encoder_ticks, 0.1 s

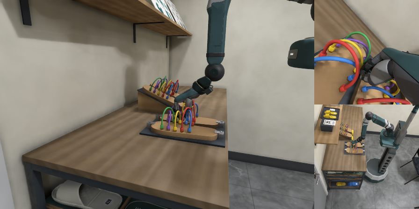R joints -9 59 122 -41 -2, 511 87 50, 4 -1 -100, 98 18 4, 0, tips 16 42 123, 24 50 125, 5 49 124. Torso joints 784. Base. Camera 219 822 307, 48 -84 -25, -87 -50 1
1944,2719,3442,1585,2029,0,16,42,123,24,50,125,5,49,124,784,0,0,2048

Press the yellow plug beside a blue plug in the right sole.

1945,2721,3442,1583,2028,0,16,43,122,24,49,125,5,50,125,784,0,0,2048
